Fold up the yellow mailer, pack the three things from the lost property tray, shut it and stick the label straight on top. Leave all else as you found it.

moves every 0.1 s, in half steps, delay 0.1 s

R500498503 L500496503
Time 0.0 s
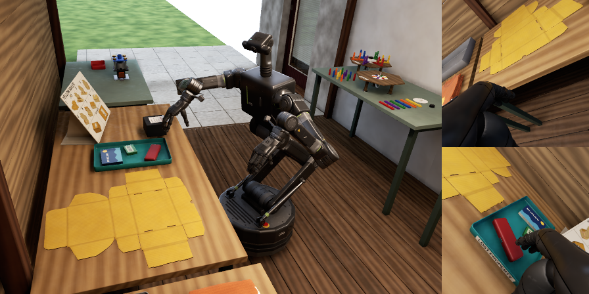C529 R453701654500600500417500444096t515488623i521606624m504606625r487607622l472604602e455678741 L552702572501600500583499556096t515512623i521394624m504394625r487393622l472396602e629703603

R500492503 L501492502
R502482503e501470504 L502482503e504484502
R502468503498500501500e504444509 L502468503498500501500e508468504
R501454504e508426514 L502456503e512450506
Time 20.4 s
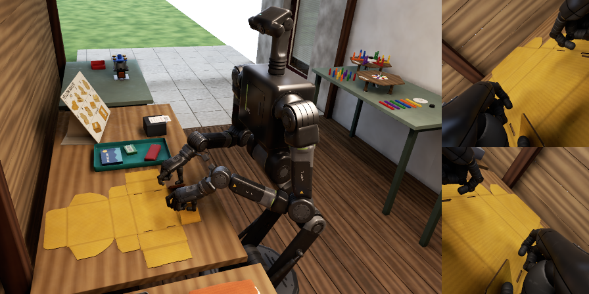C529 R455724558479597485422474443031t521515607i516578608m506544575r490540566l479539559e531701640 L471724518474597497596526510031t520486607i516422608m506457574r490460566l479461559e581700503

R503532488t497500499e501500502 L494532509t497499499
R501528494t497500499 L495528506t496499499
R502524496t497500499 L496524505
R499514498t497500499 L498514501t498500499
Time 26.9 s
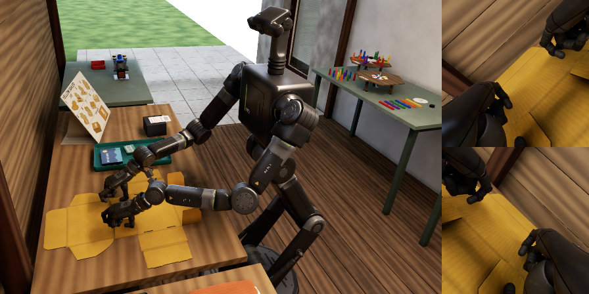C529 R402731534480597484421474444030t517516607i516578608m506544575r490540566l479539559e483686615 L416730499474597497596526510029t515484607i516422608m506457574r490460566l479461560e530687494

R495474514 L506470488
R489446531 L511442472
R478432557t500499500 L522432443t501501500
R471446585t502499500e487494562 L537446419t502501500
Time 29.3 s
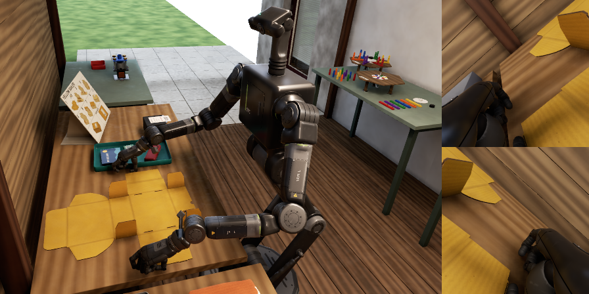C529 R399733592477597489413474459028t513517606i516578608m506544575r490540566l479539559e494687654 L452733453475597493593526526029t514483607i516422608m506457574r490460566l479461560e563687472

R505502486 L496498511t505501501
R506480485t508498501 L494476515t507501501
R509454478 L492452519t508502501
R511442474t510499500 L489442526
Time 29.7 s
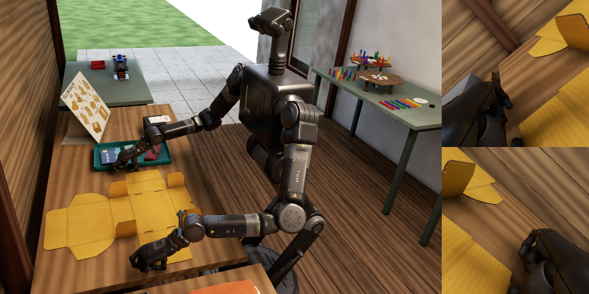C529 R400733591477597489413475458029t510516607i516578608m506544575r490540566l479539559e494687653 L451732454476597492593525526029t510483607i516422608m506457574r490460566l479461560e563688472

R513450468t512499500 L490450533t511501500
R516462465t513499500 L488462537t512501500
R517468460t514499500 L486468538t513501500
R517474457t515499500 L484474542t514501500
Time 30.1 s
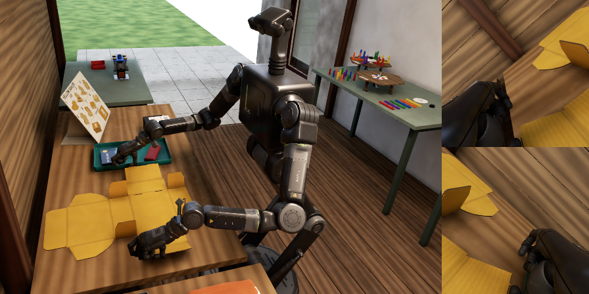C529 R400722588476597489413474458029t509516607i516578608m506544575r490540566l479539559e493687653 L450722457475597492593526526028t509483607i516422608m506457574r490460566l479461560e562687471

R516482458t516498500 L485482539t515502500
R513494468t516498500 L487494532t515502500
Rt515498500 Lt514503500
Lt512503500
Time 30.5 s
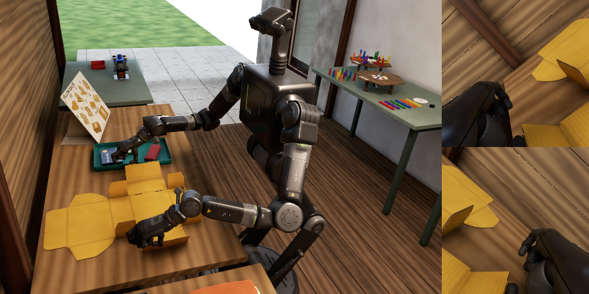C529 R403715583476596488413474458028t515517607i516578608m506544575r490540566l479539559e492687651 L448715462475596492593526525028t516482606i516422608m506457574r490460566l479461560e560687472

Rt510497500
R501504494t504497500 Lt502502500
Rt502498500 Lt500501500
Rt501498500 Lt498501500
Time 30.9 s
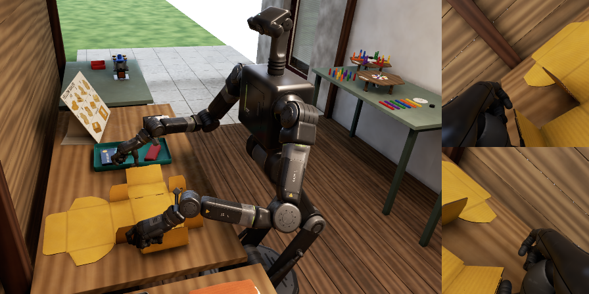C529 R403717582477597488413474458029t525516607i516578608m506544575r490540566l479539559e492688650 L447717463475597493593526526030t526485607i516422608m506457574r490460566l479461560e560688473

Rt499498500 L501498502t498501499
Rt499498500 Lt497501499
Rt498498500 Lt497501499
Rt498499500 Lt499501499
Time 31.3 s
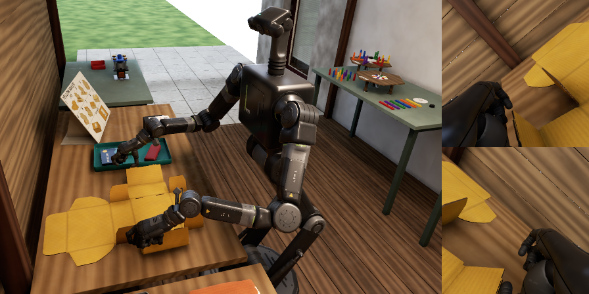C529 R403718581477597488413474458030t522515607i516578608m506544575r490540566l479539559e493688650 L448717463475597493593526526030t522485607i516422608m506457574r490460566l479461560e560688473

Rt500499499 Lt498501499
Rt499499499 Lt498501499
Rt498500499 Lt497500499
Rt497500499
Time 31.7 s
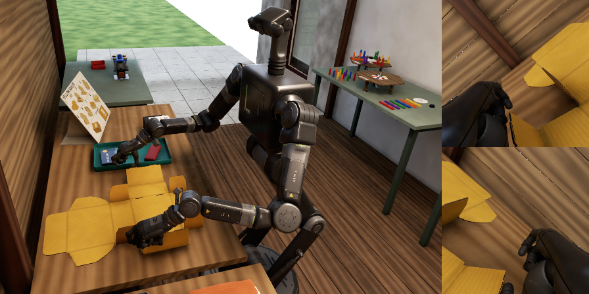C529 R403718581477597488413474458031t520515607i516578608m506544575r490540566l479539559e493688650 L448717463475597493593526526030t518485607i516422608m506457574r490460566l479461560e560688473

Rt497501500 Lt498500499
R500496500t498501500 Lt499500500
R506492491t498500500
R510486480t499500500 L501500502500502500500
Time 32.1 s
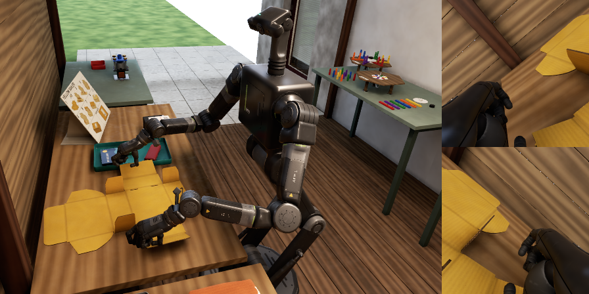C529 R403718581477597488413474459030t517516607i516578608m506544575r490540566l479539559e493688650 L447717463475597493593526526029t516484607i516422608m506457574r490460566l479461560e560688473

R512484473
R513486470 L501500502
R514490469 L500500500
R515494466 L500500503
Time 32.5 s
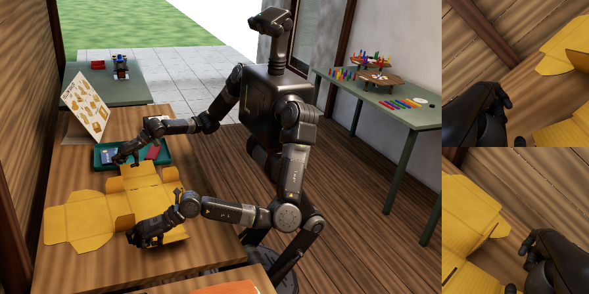C529 R405715577477597488413474459030t516516607i516578608m506544575r490540566l479539559e493689647 L447718464475597493593526525029t516484607i516422608m506457574r490460566l479461560e560688473

R513500468 L500500503
R513504470 L501500504
R508504481
hold
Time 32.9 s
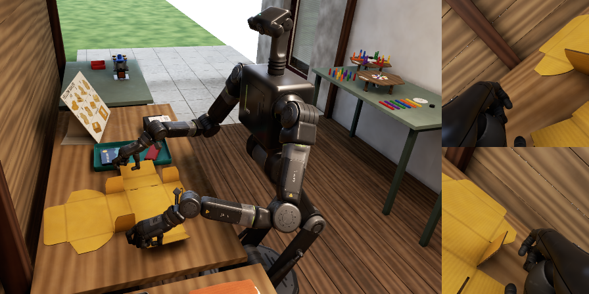C529 R407716570477597488413474459030t516516607i516578608m506544575r490540566l479539559e493691642 L447718464475597493593526525029t516484607i516422608m506457574r490460566l479461560e560688474

hold
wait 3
R502496503
L503496500
hold
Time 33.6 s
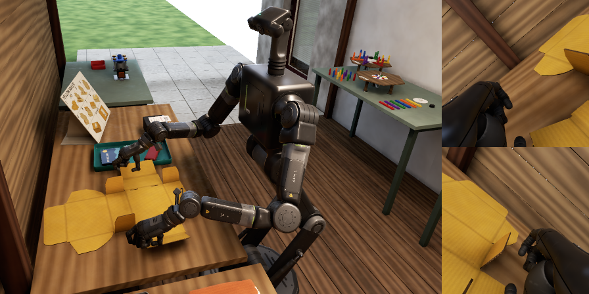C529 R408716569477597488413474459030t516516607i516578608m506544575r490540566l479539559e493691641 L447718464475597493593526525029t516484607i516422608m506457574r490460566l479461560e560688474

hold
hold
R483502533500498500500 L514514495
R463506568500494500500 L525528486
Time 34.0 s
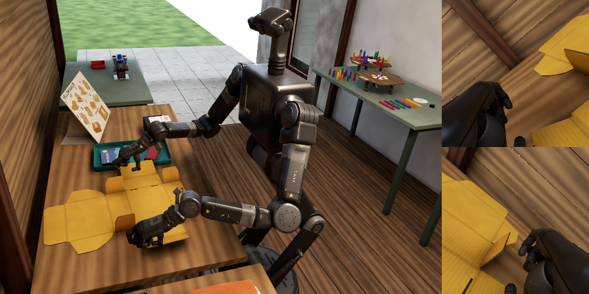C529 R408716569477597488413474458030t516516607i516578608m506544575r490540566l479539559e493691641 L448718464475597493593526525029t516484607i516422608m506457574r490460566l479461560e560688474

R449506591500492500500 L523524488
R450506590500492500500 L509508496
R449506589500492500500
R450510586500492500500
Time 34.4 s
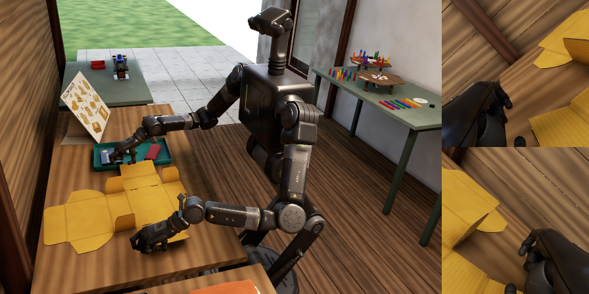C529 R399717586478597487415474454030t516516607i516578608m506544575r490540566l479539559e490685652 L451722462475597493593526525029t516484607i516422608m506457574r490460566l479461560e564688473

R457528573500492500500
R469544556500494500500
R484536532500496500500 L503498500
R495514514
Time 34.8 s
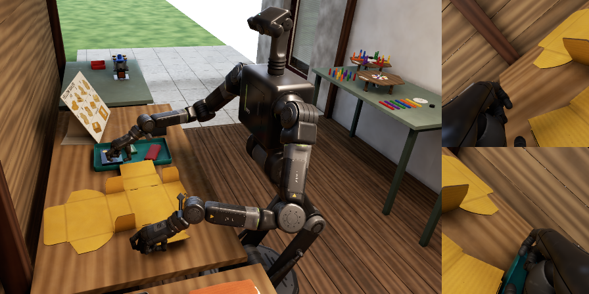C529 R391724600479597486417475450030t516516607i516578608m506544575r490540566l479539559e487679660 L451722462475597493593526525029t516484607i516422608m506457574r490460566l479461560e564688473

hold
L502498499500498500500
hold
hold
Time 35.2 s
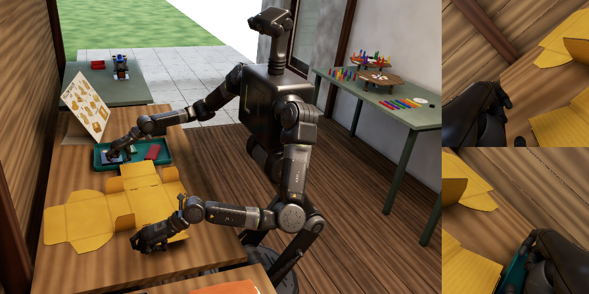C529 R391725600478597486418474450030t516516607i516578608m506544575r490540566l479539559e487679660 L451722462475597493593526526029t516484607i516422608m506457574r490460566l479461560e564689473

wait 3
R502498499
hold
R502498499
hold
hold
R506500491 L506498488
R508502481 L509496478
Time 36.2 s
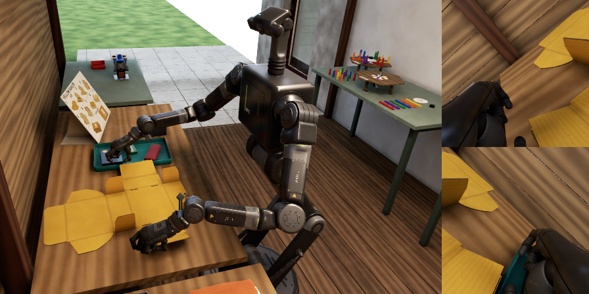C529 R391725600478597486417474450030t516516607i516578608m506544575r490540566l479539559e487679660 L451722462475597493593526526029t516484607i516422608m506457574r490460566l479461560e563689474

R514502475 L511496469
R514500475 L511496472
R515500474 L511496469
R514498472 L509496473
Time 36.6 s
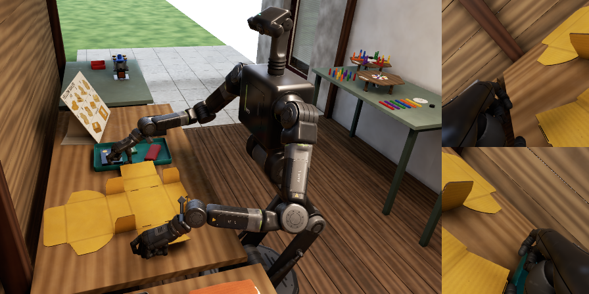C529 R393725596479597486417475450030t516516607i516578608m506544575r490540566l479539559e487680658 L452722456475597493593526526029t516484607i516422608m506457574r490460566l479461560e565687471

R514498472 L507496482
R512496476
R506496491 L503498500
R497494510
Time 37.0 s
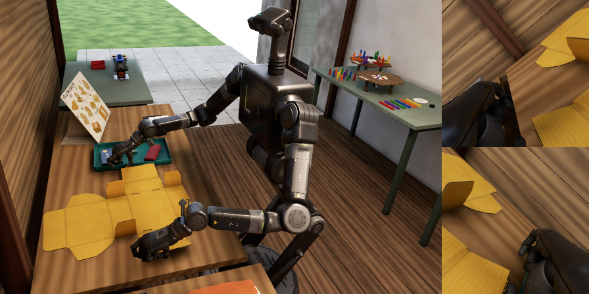C529 R395725590479597486418475449030t516516607i516578608m506544575r490540566l479539559e488683655 L453721453475597493593526526029t516484607i516422608m506457574r490460566l479461560e566685469

R494494515
hold
hold
hold
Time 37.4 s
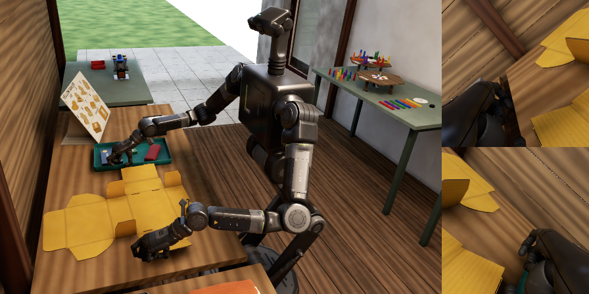C529 R394725592479597486417474450030t516516607i516578608m506544575r490540566l479539559e488682656 L454721453475597493593526526029t516484607i516422608m506457574r490460566l479461560e566685469

R505504494 L493506510500502500500
R507508490500502500500 L487514520
R509510486 L487516522500502500500
R508506487 L492508516
R507502490 L496502511
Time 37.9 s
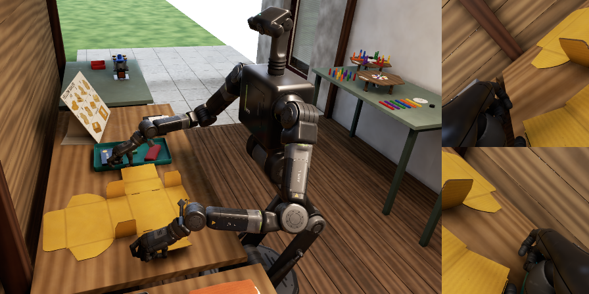C529 R395726590479597486417475450030t516516607i516578608m506544575r490540566l479539559e489683655 L452724456475597493593526525029t516484607i516422608m506457574r490460566l479461560e564687471

R507498490 L497498510
R508484487 L495490514t503500500
R508472481t504500500 L493482518
R508466481 L494478515t504500500
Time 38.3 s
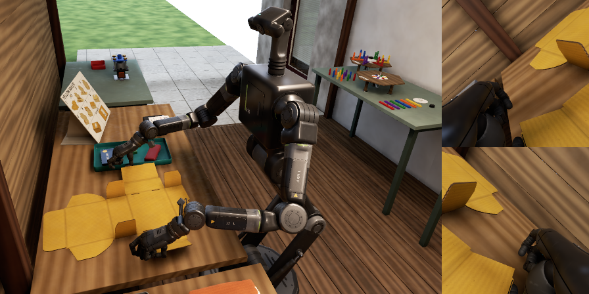C529 R396726588479597486417475450029t515516607i516578608m506544575r490540566l479539559e489684654 L451723458475597493593526525029t514484607i516422608m506457574r490460566l479461560e564687471

R510468480 L495480514
R510472480 L495482516e494496499
R510476480 L493480520t502501500e493498500
R510480480 L491480522
